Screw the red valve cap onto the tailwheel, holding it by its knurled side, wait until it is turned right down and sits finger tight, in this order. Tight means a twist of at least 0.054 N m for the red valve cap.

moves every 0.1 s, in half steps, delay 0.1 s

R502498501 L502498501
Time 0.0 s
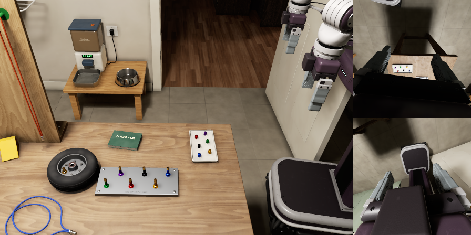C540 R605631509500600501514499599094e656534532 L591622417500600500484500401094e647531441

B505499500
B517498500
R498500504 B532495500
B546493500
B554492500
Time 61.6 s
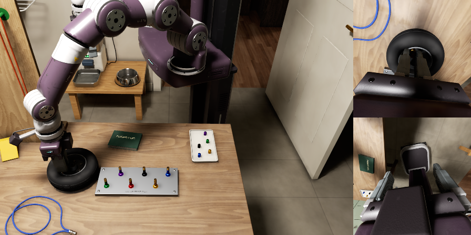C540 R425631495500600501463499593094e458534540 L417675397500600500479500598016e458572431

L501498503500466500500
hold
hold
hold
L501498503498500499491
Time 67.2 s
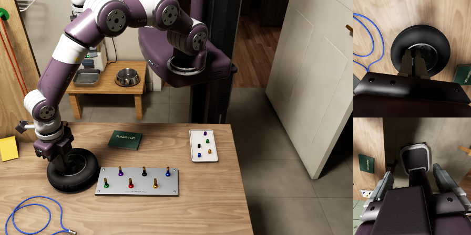C540 R425631495500600501463499593094e458534540 L417675396500600499551501586009e458572431

L502498505502560501500
L502498505500532500500
L502498505500512500500
hold
hold
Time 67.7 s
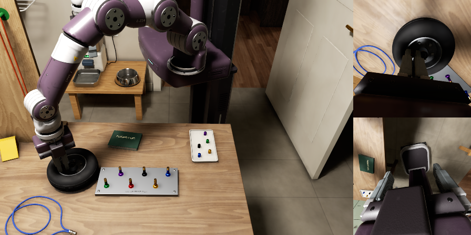C540 R425631495500600501463499593094e458534541 L417675396500600499585501553009e457571430

L501498503500498500507
hold
L501498503500496500500
L501496503500478500500
L501496503500456500500
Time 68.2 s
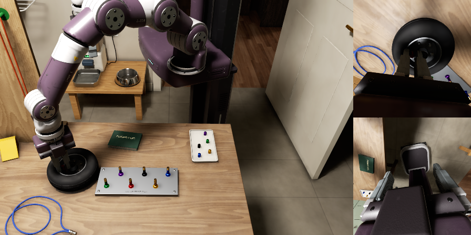C540 R425631495500600501463499593094e458534541 L417675397500600500584501554016e457571430

L501496503500428500500
L501498503500408500500
L502498501500396500500
L502498501500396500500
L501496503498394499500
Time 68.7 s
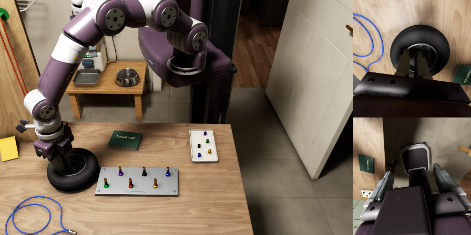C540 R425631495500600501463499593094e458534541 L417675397500600500534500594016e457571430

L501496503498398499500
L499498502498416499500
L499498502500440500500
L501498503500468500500
hold
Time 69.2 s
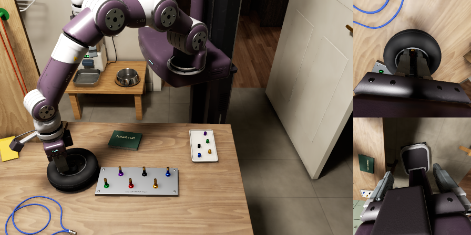C540 R425631495500600501463499593094e458534541 L417675397500600500456500590016e457571430

hold
hold
L501496503500500500491
hold
hold
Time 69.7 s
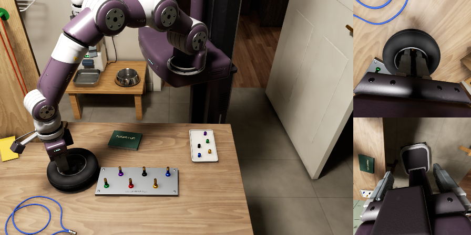C540 R425631495500600501463499593094e458534541 L417675397500600500452500588009e457571430

hold
L500498500500512500497
L500498500500532500500
L500498500499558502500
L500498500499584502500
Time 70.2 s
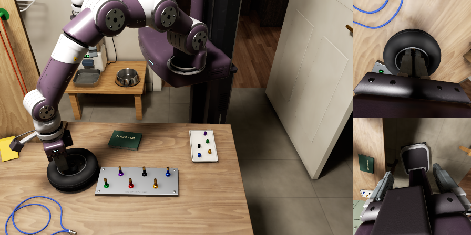C540 R425631495500600501463499593094e458534541 L417675397500600500465500594008e457572430

L499498502499600502500
L501498503500604500500
L501498503500590500500
L501498503500562500500
L501498503500544500500
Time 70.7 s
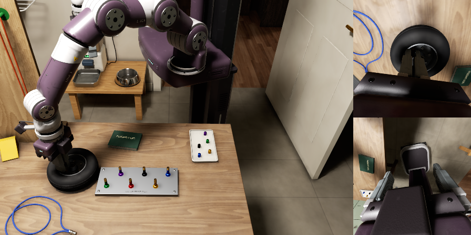C540 R425631495500600501463499593094e458534540 L417675396500600500544500590008e457571430

L501498503500536500500
L501498503502534501500
L500498504502534501500
L500498504500538500500
L500498504499544502500
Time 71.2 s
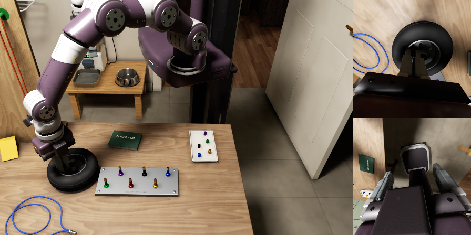C540 R425631495500600501463499593094e458534541 L417675396500600500571500570008e457571430

L500498504500538500500
L501498503500520500500
hold
hold
L501498503502498501507
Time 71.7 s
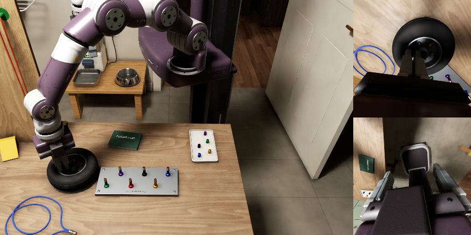C540 R425631495500600501463499593094e458534541 L417675396500600499585501553008e457571430

hold
L503498503500500500500
hold
L501496503500496500500
L499496502500478500500
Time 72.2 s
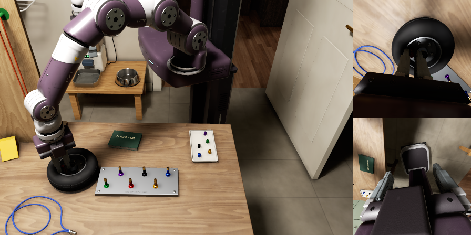C540 R425631495500600501463499593094e458534541 L418675397500600500584500554015e458571430

L499496502500456500500
L501498503498430499500
L501498503498410499500
L501498503500398500500
L501496503500396500500
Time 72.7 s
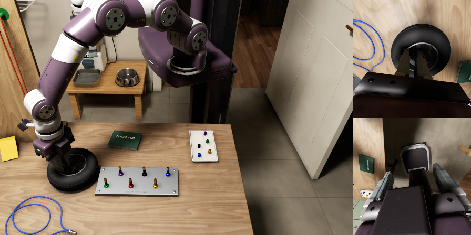C540 R425631495500600501463499593094e458534541 L417675397500600500543500590015e457571430

L501498503498394499500
L501498503498398499500
L501498503500416500500
L502496501500440500500
L502498501500466500500
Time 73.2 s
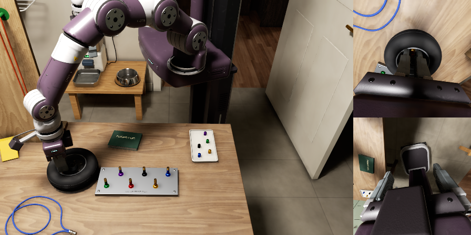C540 R425631495500600501463499593094e458534541 L417675397500600500460500592015e457571430

L501498503
hold
hold
L501498503498502499492
hold
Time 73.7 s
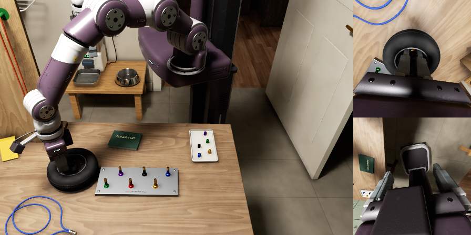C540 R425631495500600501463499593094e458534541 L417675396500600500452500588014e457571430

L502498501500500500500
hold
L501498503500512500497
L501498503500532500500
L502498501500558500500
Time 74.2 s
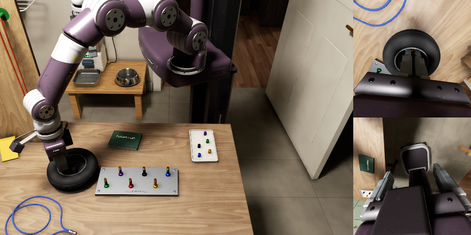C540 R425631495500600501463499593094e458534541 L417675397500600500457500590008e457572430

L502498501500582500500
L502498501499598502500
L501498503499604502500
L501498503500604500500
L501498503500606500500
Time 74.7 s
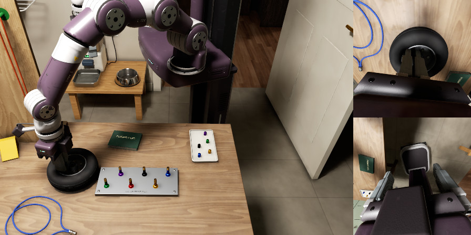C540 R425631495500600501463499593094e458534541 L417675396500600499534501594008e458571430

L503498503500594500500
L503498503500572500500
L503498503500546500500
L503498503503522499504
hold
